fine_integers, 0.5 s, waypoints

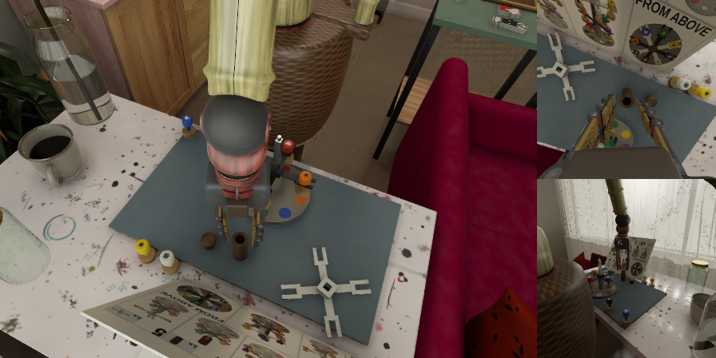R 526 174 109, 0 0 -100, 47 -89 0, 44. Camera 783 330 680, -55 -23 -80, -45 89 5
52620,17357,10854,-30501,-7526,-17,4411

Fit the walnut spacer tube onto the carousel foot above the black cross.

52591,17272,7468,-30503,-7527,-14,4410
